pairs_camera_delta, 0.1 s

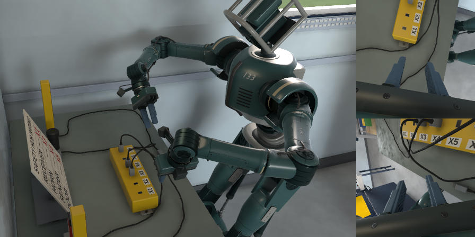R -99 15 1502, 28 93 -23, -57 35 74, 38. L -27 170 1201, -22 52 83, 93 -15 35, 38. Base. Camera 1775, 5 -86 -50

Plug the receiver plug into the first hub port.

R: position x=+17 y=-3 z=+24 rotation rx=-10.5 ry=-21.4 rz=+3.7 | L: position x=+0 y=+0 z=+0 | base forward=+0 left=+0 turn_left=+0.0
